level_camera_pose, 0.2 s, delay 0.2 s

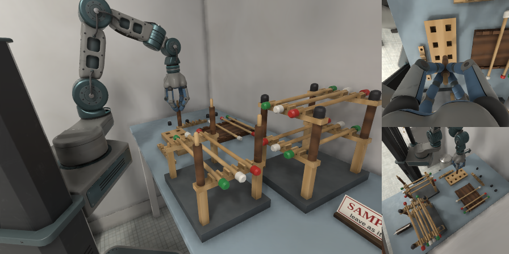R -84 242 872, 0 100 1, 91 0 -41, 13, tips 0 -16 157, 17 0 157, 0 15 158, -15 0 157. Base. Camera 431, -4 37 93, 100 10 0
R479560468500600501591500459013t500500500i500500500m500500500r500500500 B500500500

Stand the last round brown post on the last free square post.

R478550444500600500591500459000t500521487i468500478m500467477r533500477
